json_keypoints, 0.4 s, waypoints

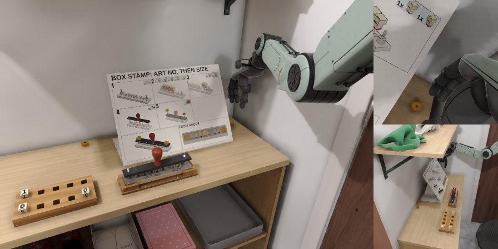R 819 19 128, -3 0 -100, 97 22 -3, 44, tips 19 25 149, 31 88 150, 8 88 150, -14 48 79. Camera -139 291 508, 89 -6 -45, -6 -100 3
{"arm": {"points": [822.5, 19.2, 248.0, 787.7, 12.1, 129.0, 850.0, 26.3, 127.1], "thumb": [18.9, 24.7, 148.9], "index": [31.1, 87.6, 149.9], "middle": [8.3, 87.9, 149.9], "ring": [-13.8, 48.3, 79.4]}}

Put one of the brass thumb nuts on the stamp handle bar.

{"arm": {"points": [856.8, 27.2, 247.5, 823.3, 19.6, 128.2, 885.3, 33.9, 126.9], "thumb": [19.0, 24.9, 148.8], "middle": [8.2, 86.9, 150.2], "ring": [-13.8, 48.9, 78.7]}}
